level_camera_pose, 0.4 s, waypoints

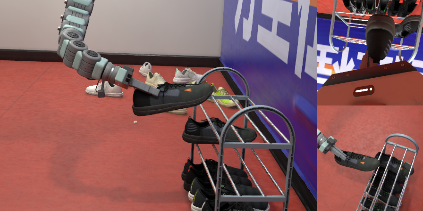R 6 436 1782, 93 35 -9, -5 37 93, 4. Camera 891, 1 26 97, 100 -4 0
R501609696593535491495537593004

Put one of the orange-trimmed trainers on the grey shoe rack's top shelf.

R538604698587548491490535593000
